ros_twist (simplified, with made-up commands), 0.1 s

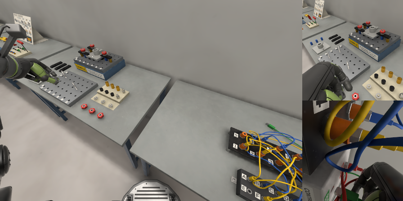R 135 -745 95, -45 -79 -42, 87 -49 0, 5, tips 18 33 107, 18 59 109, 6 45 63, -11 43 56, -22 42 51. L 463 364 339, 30 -36 -89, -76 -65 0, 11, tips 17 -29 106, 17 -66 107, 7 -44 74, -10 -40 66, -21 -39 59. Base. Head 0 48. Camera 99 0 619, 67 0 -74, 0 -100 0

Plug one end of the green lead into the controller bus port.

right_twist: {linear: {x: 0.000, y: -0.009, z: -0.011}, angular: {x: 0.00, y: 0.00, z: 0.00}}
right_gripper: {position: 0.000}
right_thumb: {thumb_x: 0.002, thumb_y: -0.040, thumb_z: 0.030}
right_index: {index_x: -0.010, index_y: 0.040, index_z: 0.030}
right_middle: {middle_x: 0.000, middle_y: 0.000, middle_z: 0.000}
right_ring: {ring_x: 0.000, ring_y: 0.000, ring_z: 0.000}
right_little: {little_x: -0.004, little_y: 0.000, little_z: -0.011}
left_twist: {linear: {x: 0.000, y: 0.000, z: 0.000}, angular: {x: 0.00, y: 0.00, z: 0.00}}
left_gripper: {position: 0.011}
left_thumb: {thumb_x: 0.000, thumb_y: 0.000, thumb_z: 0.000}
left_index: {index_x: 0.000, index_y: 0.000, index_z: 0.000}
left_middle: {middle_x: 0.000, middle_y: 0.000, middle_z: 0.000}
left_ring: {ring_x: 0.000, ring_y: 0.000, ring_z: 0.000}
left_little: {little_x: 0.000, little_y: 0.000, little_z: 0.000}
cmd_vel: {linear: {x: 0.000, y: 0.000}, angular: {z: 0.00}}
head: {pan: 0.00, tilt: 0.00}
